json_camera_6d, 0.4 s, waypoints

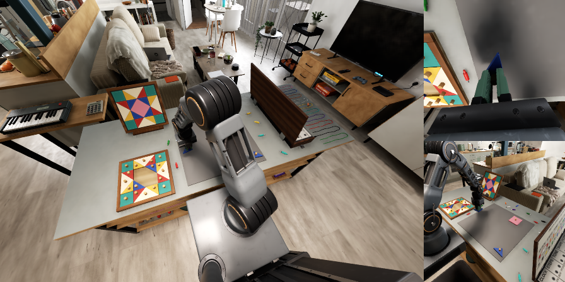R -131 30 778, 0 58 82, 91 -34 24, 12. Base. Camera 736, 0 -59 -81
{"arm": {"position": [-0.131, 0.030, 0.778], "rotation": [-0.420, -0.740, 0.525, 0.908, -0.342, 0.242], "gripper": 0.012}, "base": [0.000, 0.000, 0.000]}

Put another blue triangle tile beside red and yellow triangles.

{"arm": {"position": [-0.240, 0.110, 0.719], "rotation": [-0.181, -0.797, 0.576, 0.984, -0.145, 0.108], "gripper": 0.000}, "base": [0.000, 0.000, 0.000]}
